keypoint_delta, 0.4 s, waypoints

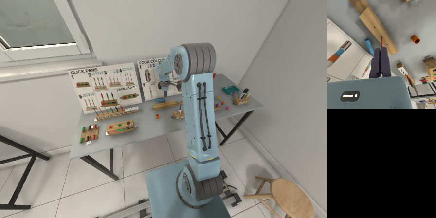R 16 489 588, 7 100 -1, -11 0 -99, 2. Camera 610, 0 73 68, 100 0 0

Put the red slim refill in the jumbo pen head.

R560460482502500491498500501
